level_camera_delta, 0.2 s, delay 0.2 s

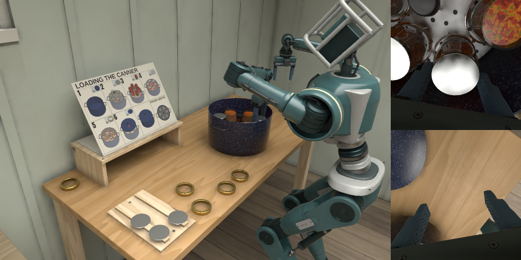R 495 515 1680, 1 100 0, 100 -1 3, 80. L 317 618 1376, -1 100 -1, 64 1 77, 65. Base. Camera 765, 0 45 89, 100 -1 0

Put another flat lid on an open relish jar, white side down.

R500500500 L500500500500500500515 B500500500
